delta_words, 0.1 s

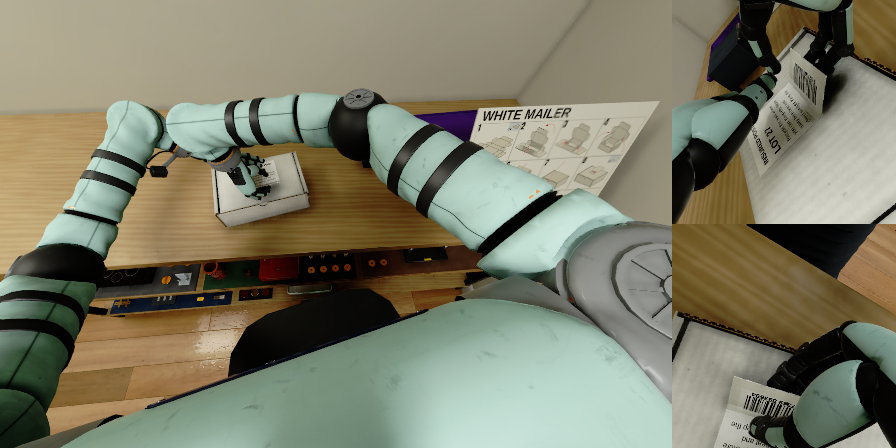R -170 459 363, 28 73 63, 4 64 -76, 21, tips 13 23 105, 18 56 106, 3 56 105. L -268 473 392, 5 100 1, -95 5 -30, 25, tips 47 -87 62, 23 -120 82, 4 -129 86. Base. Head -17 58. Camera 1412, 2 88 47, 100 -2 0

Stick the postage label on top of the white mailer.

R near 1 close 1t500501500i500500500m501500500 L right 0 open 1t501500500i500500500m500500500 B500500500
